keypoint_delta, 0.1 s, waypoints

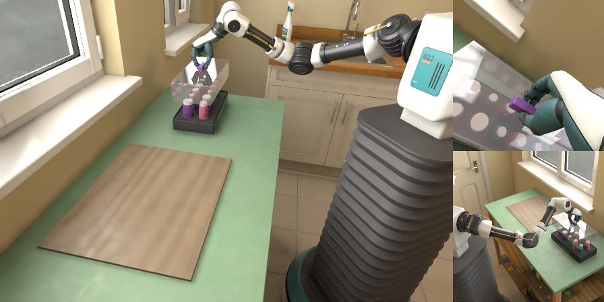R -77 393 1203, 1 100 0, -98 0 21, 12, tips 15 33 124, 23 60 126, 5 60 125, -10 43 56, -22 42 51. Base. Camera 616, 3 55 83, 100 -5 0

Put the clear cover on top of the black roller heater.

R503503509487500503511500497t504526490i498485495m500488494r500499500l501500500 B500500500
